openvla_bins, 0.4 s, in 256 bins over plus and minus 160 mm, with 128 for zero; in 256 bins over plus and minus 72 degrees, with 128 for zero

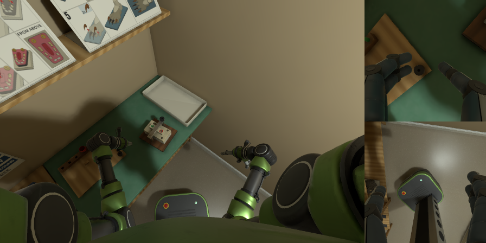R 303 217 874, 3 45 89, 89 40 -23, 126, tips 0 -75 146, 12 74 147, -12 74 147. L -360 130 903, -27 14 95, 96 8 26, 42, tips 0 29 146, 12 -29 147, -12 -29 147. Base. Camera 970, 0 -51 -86

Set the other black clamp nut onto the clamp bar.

128 128 128 128 128 128 255 128 128 128 128 128 128 128 128 128 109 152 142 105 123 88 85 128 128 128 128 128 128 128 128 128 128 128 128
